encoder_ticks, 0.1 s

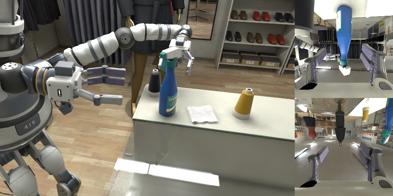R joints 141 31 90 117 -139 -54 82, 493 46 254, 83 55 -11, -55 83 0, 89. L joints 147 44 -12 30 54 -115 -103, 471 403 155, 25 -92 -31, 97 26 0, 97. Torso joints 391. Camera 766 -275 507, -43 71 -56, 85 53 2
3656,2404,3077,3382,463,1437,2986,89,3716,2548,1915,2386,2665,744,877,97,391

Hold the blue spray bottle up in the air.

3656,2404,3077,3382,463,1437,2986,89,3758,2524,1901,2486,2644,790,830,97,391
